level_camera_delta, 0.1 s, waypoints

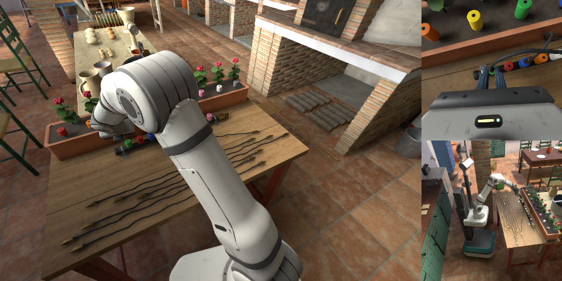R -356 540 567, -19 82 54, 95 0 32, 13. Base. Camera 1446, 0 71 70, 100 0 0

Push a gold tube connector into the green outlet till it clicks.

R500502503500500500487 B500500500
